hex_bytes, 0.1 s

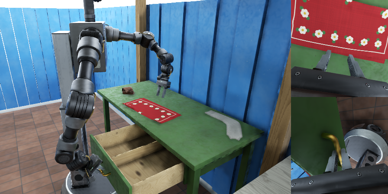R -239 773 907, 37 74 57, -64 64 -42, 12. L 116 578 1522, -23 95 -19, -64 0 77, 48. Base. Camera 1448, 0 36 93, 100 0 0

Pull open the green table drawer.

7ED85A7BB800800800FFF800800800800800800909800800800
